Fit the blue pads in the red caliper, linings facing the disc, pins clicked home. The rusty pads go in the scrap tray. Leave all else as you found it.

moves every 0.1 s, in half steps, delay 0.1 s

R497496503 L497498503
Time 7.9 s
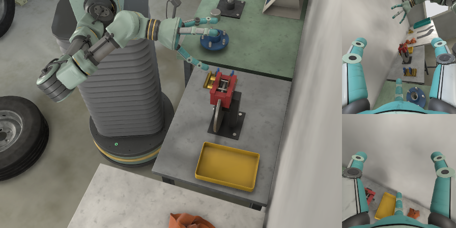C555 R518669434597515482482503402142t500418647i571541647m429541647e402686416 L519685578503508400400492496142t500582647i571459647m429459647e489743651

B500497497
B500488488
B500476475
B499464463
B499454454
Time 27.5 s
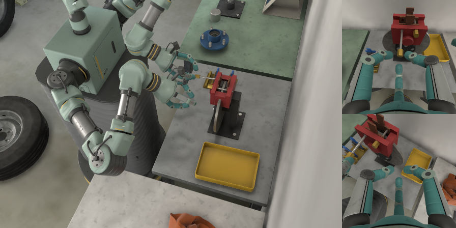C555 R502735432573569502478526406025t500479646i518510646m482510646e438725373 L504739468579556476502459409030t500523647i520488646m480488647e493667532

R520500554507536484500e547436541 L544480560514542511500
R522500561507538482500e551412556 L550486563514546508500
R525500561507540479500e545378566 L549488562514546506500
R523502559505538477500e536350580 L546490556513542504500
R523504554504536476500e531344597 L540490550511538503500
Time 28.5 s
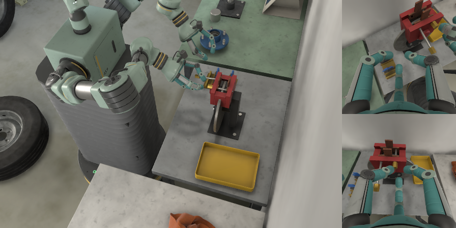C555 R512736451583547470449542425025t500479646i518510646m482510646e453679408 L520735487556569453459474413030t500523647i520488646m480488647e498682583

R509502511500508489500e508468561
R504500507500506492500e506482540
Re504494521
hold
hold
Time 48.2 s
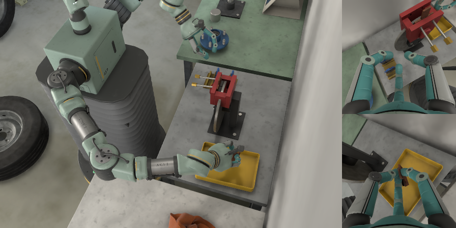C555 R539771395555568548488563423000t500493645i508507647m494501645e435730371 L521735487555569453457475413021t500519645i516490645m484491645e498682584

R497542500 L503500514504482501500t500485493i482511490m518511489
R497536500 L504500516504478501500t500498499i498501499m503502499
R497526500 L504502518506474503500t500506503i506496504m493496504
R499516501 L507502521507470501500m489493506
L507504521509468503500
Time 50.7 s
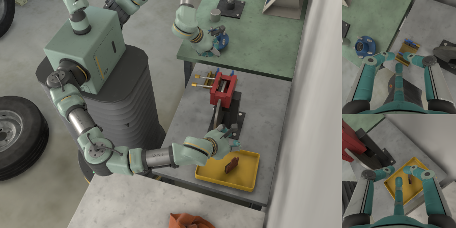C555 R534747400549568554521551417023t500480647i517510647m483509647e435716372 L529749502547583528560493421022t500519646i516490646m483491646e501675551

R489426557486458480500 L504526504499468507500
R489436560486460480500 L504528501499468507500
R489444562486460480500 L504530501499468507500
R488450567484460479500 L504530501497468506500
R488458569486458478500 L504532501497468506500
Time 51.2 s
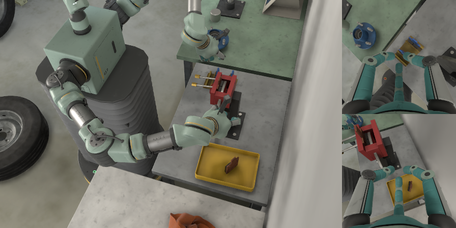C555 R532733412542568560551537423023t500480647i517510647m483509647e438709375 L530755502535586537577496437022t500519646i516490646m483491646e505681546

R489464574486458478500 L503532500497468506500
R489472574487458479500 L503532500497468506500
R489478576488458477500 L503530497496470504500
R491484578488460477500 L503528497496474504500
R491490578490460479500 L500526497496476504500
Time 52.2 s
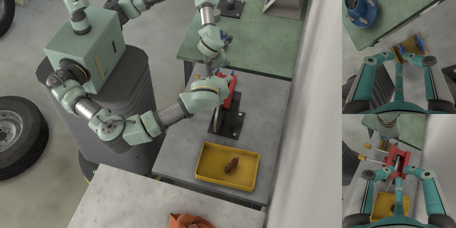C555 R528727440527568568590506458023t500480647i517510647m483509647e447707383 L531767501515589543595499468022t500519646i516490646m483491646e510691542

R495500528497486492500 L499506499497492500500
R496498521
L499500501
R496498507499498499500
R497498503
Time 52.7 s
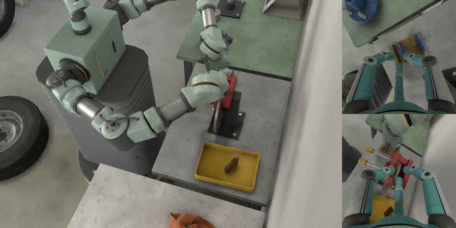C555 R528727446524568569594500466023t500480647i517510647m483509647e449708385 L531769501512590542596499473022t500519646i516490646m483491646e510693542

hold
hold
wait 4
L499498504
hold
hold
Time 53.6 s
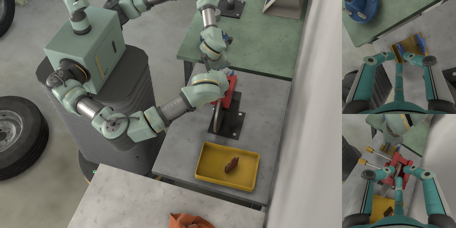C555 R528727446524568569594500467023t500480647i517510647m483509647e449707385 L531769501512590542596500473022t500519646i516490646m483491646e510693542

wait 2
R499504507 L499506504497500500500
R500510514 L499514507494500503500
R502520521 L500528511490500504500
R503524525 L502536516490500504500
R504526524 L502538516492500503500
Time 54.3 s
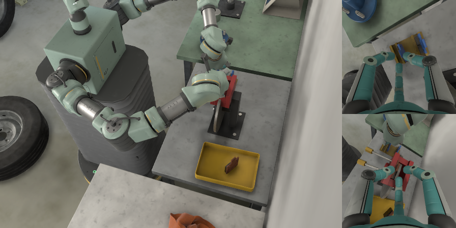C555 R528730448524568569594500467023t500480647i517510647m483509647e450709385 L531772502511591539596500473022t500519646i516490646m483491646e512696546

R503522523 L500534514
R503516517 L500526511
R500510511 L499518507
R499504507 L499510504
hold
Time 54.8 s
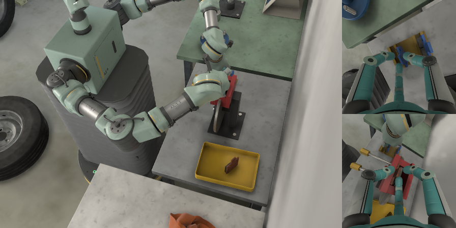C555 R529734451524568569594500467023t500480647i517510647m483509647e451711386 L532778504510592537596500473022t500519646i516490646m483491646e513699548

hold
hold
Rt500505500i496497500m504498500 Lt500495500i497502500m504502500
hold
Rt500506500i496497500m505498500 Li497502500m504502500
Rt500505500i495497500m505498500 Lt500495500i497502500m504502500
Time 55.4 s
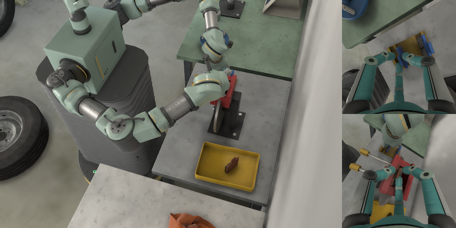C555 R530734451524568569594500467017t500484647i515508647m486508647e451711386 L532779505510592537596500473017t500516646i515491646m485492647e514700548

Rt500505500i495498500m505497500 Li497502500m504502500
Ri495498500m505497500 Lt500495500i496502500m504502500
Rt500500499i495497500m505497500 Lt500501500i496502500m500501500
Ri495496499m500499499 Lt500499499i499501499m502502499
Ri494496499 Lt500488493i487509491m515509490
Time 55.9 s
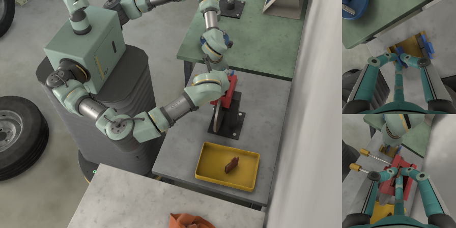C555 R529734451524568569594500467007t500487647i509506648m491506648e451711386 L532779505510592537596500473009t500513647i510493647m489493647e514700548

Rt500514494i487491491m514491491 Lt500476486i476515480m527516479
Rt500525486i476485479m527484479 Lt500470479i469519471m532519470
Rt500531479i467480465m535479467 Lt500472480i471518473
Ri468480467m533480469 Lt500473481
Rt500529480m532480469 Lm528519473
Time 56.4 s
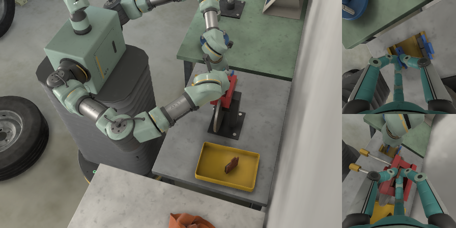C555 R530734452524568569594500467000t500489646i505504646m495504645e451711386 L532779505510593537596500473000t500509645i506495643m495495644e514700548

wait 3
L497496500
hold
hold
R497480500 L496496499
R497464500
R497442500
R494422500
R494408500
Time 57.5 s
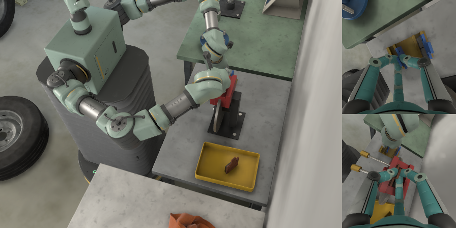C555 R530728451524568569594500467000t500490646i504504646m494504645e452708387 L532779504510592537596500473000t500509645i506495643m495495644e514700548

R491400492500502500500
R487412462500510500500
R482436424500520500500
R480472388500530500500
R479492367501536501500e436502440
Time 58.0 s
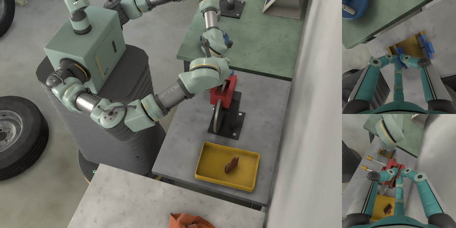C555 R528713442531568567591500458000t500490646i505504646m495504645e447699386 L532779505510593536596500473000t500509645i506495643m495495644e514700548

R477506360500538500500e430510437
R477516360500540500500e430516440
R477536369500538500500e434528444 L497496503
R479556379500536500500e437542447
R482584398500530500500e446554452
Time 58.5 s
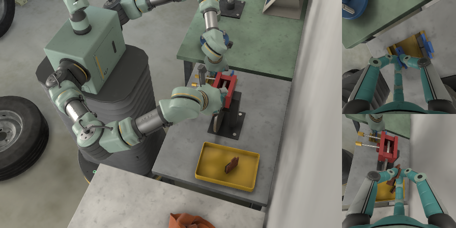C555 R525717416546568558578500437000t500490646i505504646m495504645e434702375 L532779504510592537596500473000t500509645i506495643m495495644e514700548

R485604418500524500500e451564458
R489622442500518500500e466570466
R493630462500514500500e473572473
R494632480e480574480
R494628492499506501500e487566487
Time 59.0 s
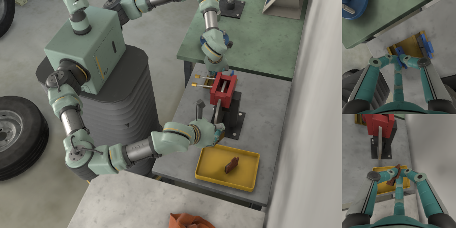C555 R523740400554568550568501426000t500490646i505504646m495504645e423714366 L532779504510592537596500473000t500509645i506495643m495495644e514700548

R496616496e496560493
R496602499e496552496
R497580500499502499500e500544497
R497564500e500538500
R497544500e504528501
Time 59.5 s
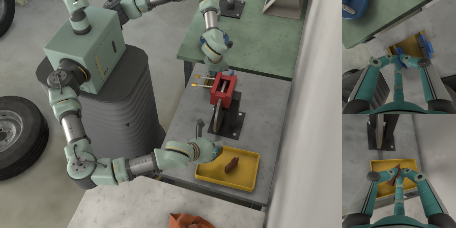C555 R523763399555568548566500425000t500490646i505504646m495504645e420726363 L532779504510592537596500473000t500509645i506495643m495495644e514700548

R499528501500502500500e509518503
R499512501e509508503
R497504503e509504503
Re509502503
hold
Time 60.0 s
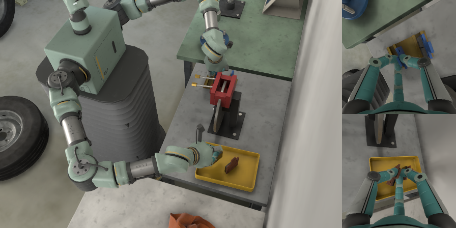C555 R523768399556568548565500424000t500490646i505504646m495504645e419730363 L532779504510592537596500473000t500509645i506495643m495495644e513700548

hold
R499506504 L499482501
R499518504 L499464501499502501500
R499534504 L497440503499506501500
R499544504 L497426503500512500500
R499546504 L497426503500524500500
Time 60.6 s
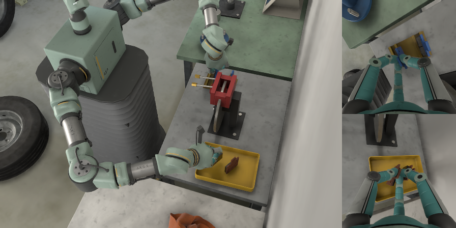C555 R523773399556568548565500424000t500490646i505504646m495504645e420732363 L532772504511593536596500470000t500509645i506495643m495495644e512695549

R499538504 L496436501501536499500
R499528504 L494446503501546499500
R500516503 L496450501501550499500
L497450503501550499500
R500506503t500522486i475484477m526484478 L497448503500550500500t500474482
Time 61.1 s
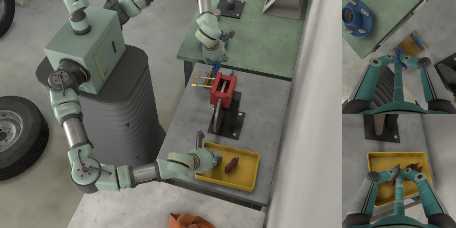C555 R523780399556568548565500424000t500490646i505504646m495504645e420736364 L532760504522592532582500443000t500509645i506495643m495495644e508686552

Rt500508496i490494494m510494494 L496446501500550500500
Rt500499500i501500500m499500500 L496444501500550500500
R497500503t500498500i501501500m498501500 L496442501501548499500
Rt500497500i502501500m497501500 L497442500501548499500
Rt500497499i503502499m497501499 L496442499501548499500
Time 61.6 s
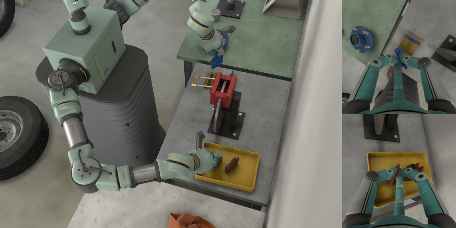C555 R523780399556568548565500424005t500487647i507506647m493506646e420736364 L532750504531592524560500420000t500509645i506495643m495495644e504680557

Rt500492500i509504500m492504501 L496440499500550497500
Rm492504501 L496438499499550499500
Rt500497500m494502501 L497436500499550499500
R496490501t500497500i506503500m494503500 L499438499500550500500
R494484497m495502500 L497438497500550497500
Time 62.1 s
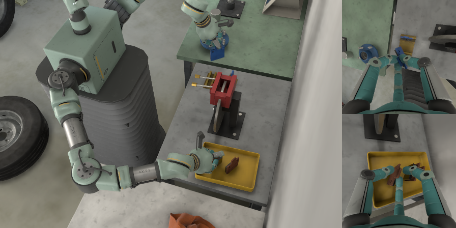C555 R523780399556568548565500424022t500480646i516510647m484509646e420736364 L531737502539591510525500403000t500509645i506495643m495495644e498673566

R491474494 L497440494500550497500
R487464493 L497442492500550497500
R483452497497500500500 L497446489499550499500
R479442504496498499500 L497448486499550499500
R476432513493496496500 L500452483499550499500
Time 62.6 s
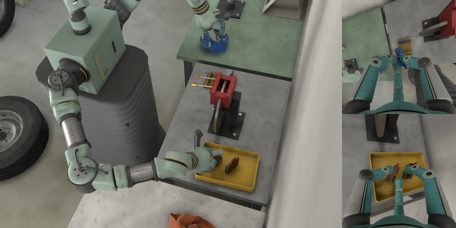C555 R521774398556568547565500424029t500477646i519512646m481511646e418734363 L531727500541591497493500400000t500509645i506495643m495495644e495671571

R475426520491494494500 L500454480499550499500
R475422529489494494500e489456497 L498456476499550499500
R475422534489494494500e493450499 L498460473499550499500
R474424541489494494500e494452500 L498464470499550499500
R475426546489492494500e496458501 L498468467499550499500
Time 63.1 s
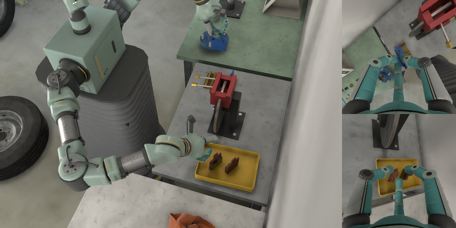C555 R516758403557569544568491427029t500477646i519512646m481511646e414723361 L531718494538591481455500411000t500509645i506495643m495495644e494672574

R475430551489492494500e500464503 L500472463499550499500
R477434555489492494500 L500474458497550497500
R478440562489492494500 L500478455497550497500
R479442567489494494500 L499482452497550497500
R480448570489494494500 L499484452499550499500
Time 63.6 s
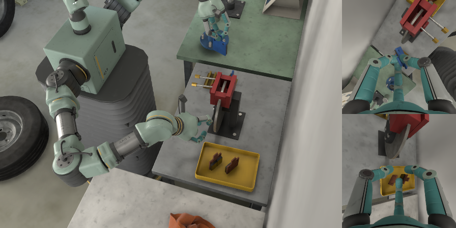C555 R511745414557571542571483432029t500477646i519512646m481511646e414716362 L531713485529590468427499432000t500509645i506495643m495495644e497673571

R480452572489494494500 L499488452499550499500
R480458575489492494500 L499490452499550499500
R480460578489492494500 L499492452497548500500
R480466581489492494500 L499494452497550500500
R478472579487492496500 L499496452497550500500
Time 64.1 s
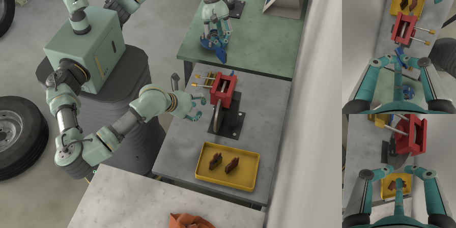C555 R508738428558572539573475437029t500477646i519512646m481511646e417710364 L531712475518590459409499458000t500509645i506495643m495495644e500676565

R478480577486490494500 L499500452497550500500
R478488574486490494500 L499502452496550499500
R478494568487490496500 L499506452497550497500
R478500562487492496500 L501506453499550499500
R479502555490492496500 L501508453499548499500
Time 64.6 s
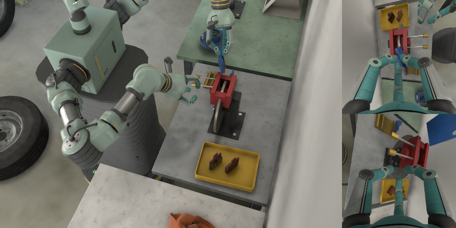C555 R504735443558573536576467444029t500477646i519512646m481511646e424703369 L531713464503589454400499493000t500509645i506495643m495495644e504680556

R481506548490494496500 L501510456497546500500
R482506541491494497500 L500510460497540500500
R485508536491494497500 L498510467497536500500
R488506527 L498506473499530499500
R489506523496496499500 L497506480499524499500
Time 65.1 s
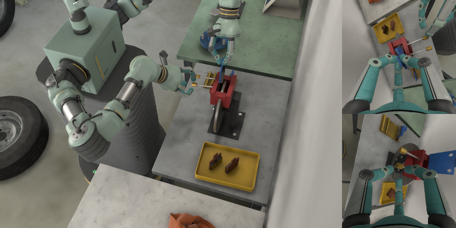C555 R501737452558574533578461450029t500477646i519512646m481511646e429699373 L531715456489588455403499523000t500509645i506495643m495495644e506683543

R492504517496498499500 L497504486500516500500
R493502513 L499502493500510500500
hold
hold
hold
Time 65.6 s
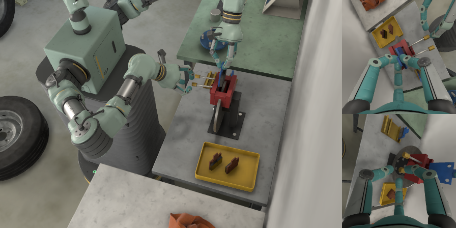C555 R500738454558575532578460452029t500477646i519512646m481511646e431698374 L532716453484588456406499533000t500509645i506495643m495495644e506685537

hold
hold
R499498501
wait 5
L496498504
hold
hold
hold
L494512500500502500500
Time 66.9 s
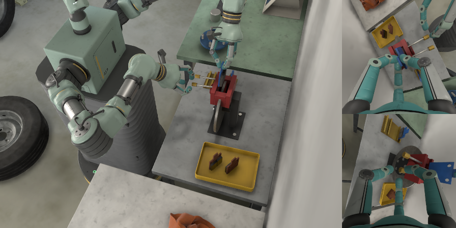C555 R500738454558575532578460452029t500477646i519512646m481511646e431698374 L531716453484588456406499533000t500509645i506495643m495495644e506685538

L492524500
L490532499
L492526503
L493516510
L496506516
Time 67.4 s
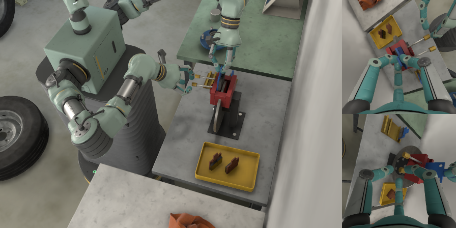C555 R500738454558575532578460452029t500477646i519512646m481511646e431698374 L530722453484588456406499534000t500509645i506495643m495495644e508687540

L496504510507500499500
L496504499513500496500
L491508492515500493500
L490512490514500491500
L490516493
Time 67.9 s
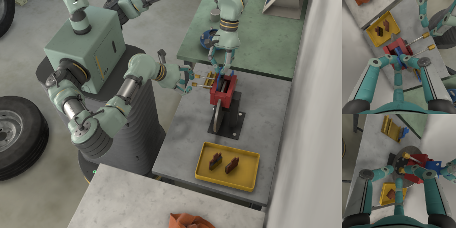C555 R500738454558575532578460452029t500477646i519512646m481511646e431698374 L530724453487592463406500533000t500509645i505495643m495495644e507686537

L493518496
L497514500501500499500
hold
L497500503
hold
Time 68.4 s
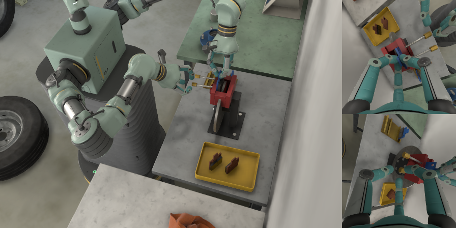C555 R500738454558575532578460452029t500477646i519512646m481511646e431698374 L529727452488593464406501534000t500509645i505494643m495495644e507686536

hold
L497508503
L497520503
L497534503
L497538503
L497532503
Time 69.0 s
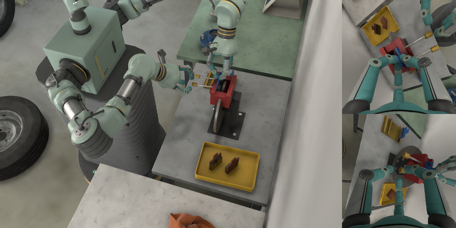C555 R500738454558575532578460452029t500477646i519512646m481511646e431698374 L529730452488593464406501534000t500509645i505494643m495495644e508688537

L497522503
hold
hold
L497502503
hold
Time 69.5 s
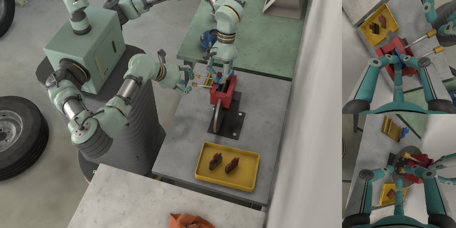C555 R500738454558575532578460452029t500477646i519512646m481511646e431698374 L529734452488593464406501534000t500509645i505494643m495494644e509691538

hold
Lt500486492i485510489m516511488
Lt500499500i499500500m501500500
Lt500502500i501499500m499499500
Lt500503500i502499500m498499500
Lt500503499i502499499m497499499
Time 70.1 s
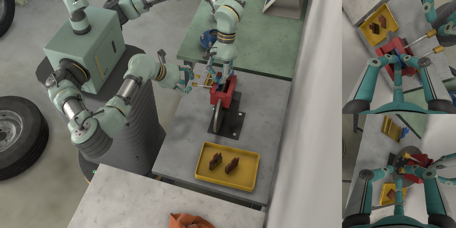C555 R500738454558575532578460452029t500477646i519512646m481511646e431698374 L529734452488593464406501534005t500511646i507493644m494493645e509691538

Lt500506500i505499500m494498500
Lt500506501i506498502m491498502
Li507498502
Li505499502
Lt500502500m497499501
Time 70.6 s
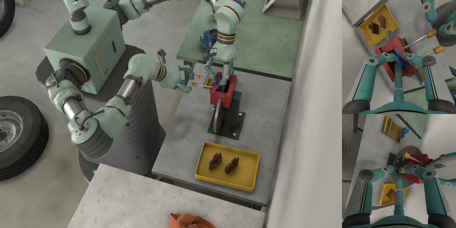C555 R500738454558575532578460452029t500477646i519512646m481511646e431698374 L529735452488593465406501534019t500518646i514491645m485491646e509691538

L499490504t500501500i502500501
L499476507
L503464520499496501500
L510456538497490506500
L519460563494480511500
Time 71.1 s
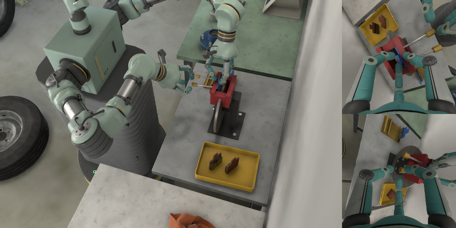C555 R500738454558575532578460452029t500477646i519512646m481511646e431698374 L530731454488593464405500533022t500519646i516491646m484490646e509689540

L529470585492470517500
L532486599489464523500e508514595
L535496604489460526500
L535506604489460526500
L535512601490460527500
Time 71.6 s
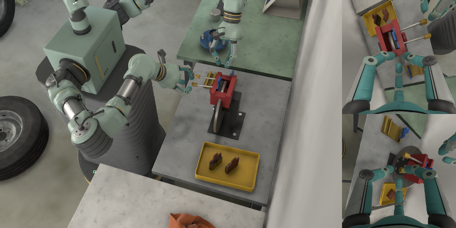C555 R500738454558575532578460452029t500477646i519512646m481511646e431698374 L536727471485588455401488511022t500519646i516491646m484490646e510691559

L534524597489462528500
L531532594490462530500
L529544590490462530500
L528554586490464533500
L526570579490464533500
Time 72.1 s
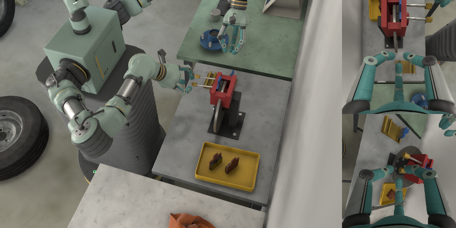C555 R500738454558575532578460452029t500477646i519512646m481511646e431698374 L543732488482582445405471488022t500519646i516491646m484490646e510699574

L523586573492466534500
L520602565493466533500
L516612555495470531500
L512610542495474528500e496564530
Re499494501 L507602530495480523500
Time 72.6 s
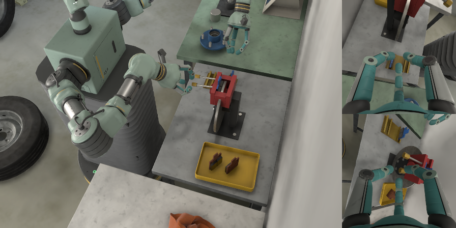C555 R500738454558575532578460452029t500477646i519512646m481511646e431698374 L548750503478573436420448469022t500519646i516491646m484490646e508714588

L506588520497484517500
L503572511499488513500
L500554506499492510500
L499536504
L499520501500496503500
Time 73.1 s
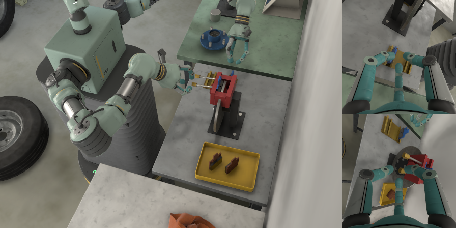C555 R500738454558575532578460452029t500477646i519512646m481511646e431697374 L549769507476568431433437461022t500519646i516491646m484490646e508724591

L497508500500498500500
hold
L497498500
hold
hold
hold
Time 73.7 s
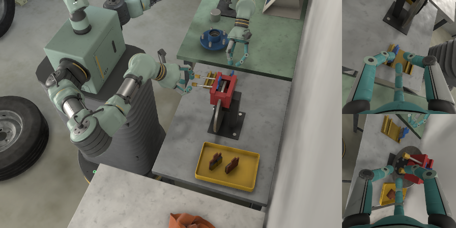C555 R500738454558575532578460452029t500477646i519512646m481511646e431697374 L550771508476568431433437461022t500519646i516491647m484490646e508725592

hold
hold
L496496499
L496496496
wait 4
L496504493
L494512486
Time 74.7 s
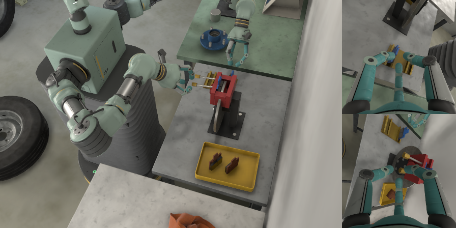C555 R500738454558575532578460452029t500477646i519512646m481511646e431697374 L549772507476568431433437461022t500519646i516491646m484490646e508725591

L494522477
L493528473
L491530472500502500500
L491526475
L491520480
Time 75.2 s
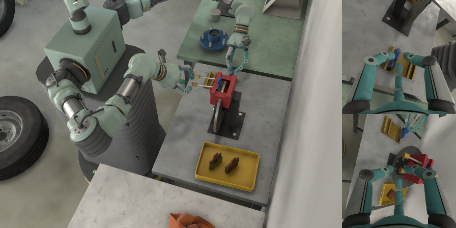C555 R500738454558575532578460452029t500477646i519512646m481511646e431697374 L548777502475568431433437461022t500519646i516491646m484490646e509728588

L494512489
hold
L494500497
L496498499
Lt500496500i496502500m504503500
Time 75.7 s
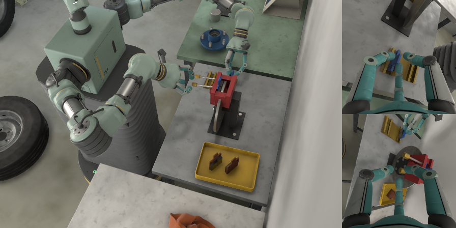C555 R500738454558575532578460452029t500477646i519512646m481511646e431697374 L548779501475568431433437461022t500519646i516491647m484490646e510729588

hold
Lt500496500i496502500
Lt500496500i496503500m504503500
Lt500496500i496503500m504502500
Lt500496500i496503500m504502500
